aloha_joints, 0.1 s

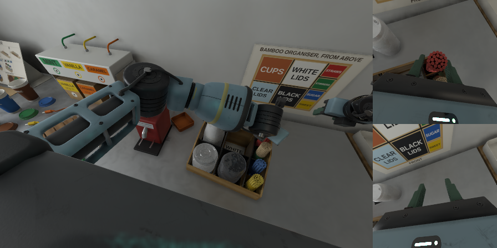R joints 69 50 -44 100 -138 80 42, 611 -357 240, 65 -9 -75, -13 -99 1, 50. L joints 103 -6 -105 78 -124 51 63, 526 -185 169, 52 -40 -76, -61 -79 0, 49. Torso joints 492. Base. Head 17 49. Camera 122 23 593, 63 19 -75, 29 -96 0
[1.799, -0.101, -1.831, 1.356, -2.171, 0.884, 1.107, 0.45, 1.199, 0.876, -0.769, 1.746, -2.406, 1.389, 0.736, 0.45, 0.492, 0.000, 0.000, 0.000, 0.299, 0.850]

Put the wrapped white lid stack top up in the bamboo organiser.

[1.799, -0.100, -1.831, 1.356, -2.170, 0.885, 1.107, 0.45, 1.200, 0.876, -0.769, 1.746, -2.406, 1.389, 0.736, 0.46, 0.492, 0.000, 0.000, 0.000, 0.297, 0.849]
